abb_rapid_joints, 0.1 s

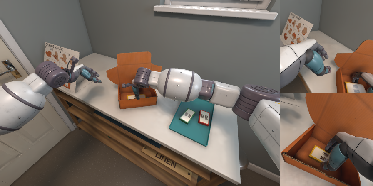R joints 92 32 -84 99 40 -72 66, 779 -6 918, 0 0 -100, 99 11 0, 57, tips 22 18 153, 30 96 155, 5 96 155. L joints 60 54 -34 113 43 -59 86, 782 229 1065, 31 -62 -72, -90 -45 0, 34, tips 21 -31 153, 30 -85 154, 6 -86 154. Torso joints 491. Base. Head -2 42. Camera 193 -3 1464, 74 -3 -67, -4 -100 0
T_ROB_R: MoveAbsJ [92.2,31.5,-83.7,99.0,39.6,-71.5,66.4], vmax, fine, tool0;
T_ROB_R: g_MoveTo 57.2;
T_ROB_R: Set_thumb [21.6,18.2,153.4];
T_ROB_R: Set_index [29.6,95.7,154.7];
T_ROB_R: Set_middle [5.5,96.0,154.7];
T_ROB_L: MoveAbsJ [59.6,53.5,-34.5,113.5,42.7,-59.2,86.2], vmax, fine, tool0;
T_ROB_L: g_MoveTo 34.4;
T_ROB_L: Set_thumb [21.3,-30.6,153.0];
T_ROB_L: Set_index [29.8,-85.3,154.2];
T_ROB_L: Set_middle [6.0,-85.6,154.4];
Set_torso [491.4];
Set_base [0.0,0.0,0.0];
Set_head [-2.4,41.8];

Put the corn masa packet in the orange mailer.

T_ROB_R: MoveAbsJ [95.4,32.5,-82.4,101.0,43.6,-74.2,65.2], vmax, fine, tool0;
T_ROB_R: g_MoveTo 69.0;
T_ROB_R: Set_thumb [21.5,12.5,153.4];
T_ROB_R: Set_index [29.6,102.3,154.8];
T_ROB_R: Set_middle [5.5,102.6,154.7];
T_ROB_L: MoveAbsJ [59.5,53.6,-34.5,113.5,42.6,-59.1,86.2], vmax, fine, tool0;
T_ROB_L: g_MoveTo 34.6;
T_ROB_L: Set_thumb [21.3,-30.4,152.9];
T_ROB_L: Set_index [29.7,-85.4,154.1];
Set_base [0.1,-0.1,0.0];
